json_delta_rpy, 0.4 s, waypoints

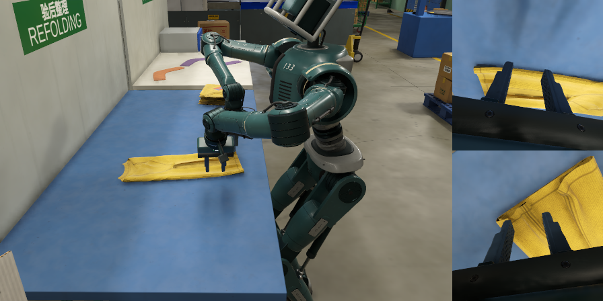R 285 -47 863, -2 0 -100, 32 95 0, 40. L 373 156 883, 0 -35 -94, 100 -4 1, 41. Base. Camera 451 1260 1477, -9 -90 -43, -99 11 -1

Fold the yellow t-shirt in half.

{"right": {"position": {"x": 6.7, "y": -32.1, "z": 2.0}, "rotation": {"roll": 9.3, "pitch": 3.2, "yaw": -23.3}}, "left": {"position": {"x": -44.5, "y": -24.4, "z": -7.9}, "rotation": {"roll": -2.5, "pitch": 0.4, "yaw": 1.1}}, "base": {"forward": -0.2, "left": 0.1, "turn_left": 0.0}}
